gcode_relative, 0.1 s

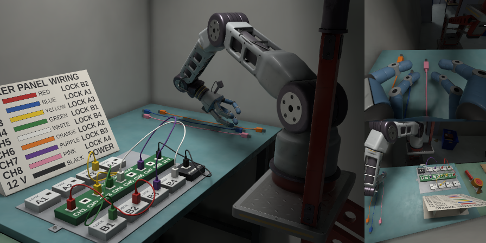R 662 -393 53, -87 -2 -50, -3 100 -1, 46, tips 18 -30 130, 18 32 130, -18 20 146, -18 -19 147. Base. Camera 50 986 533, 50 -81 -31, -85 -53 1

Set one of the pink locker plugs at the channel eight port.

G91 G1 X-3.0 Y0.3 Z-1.6
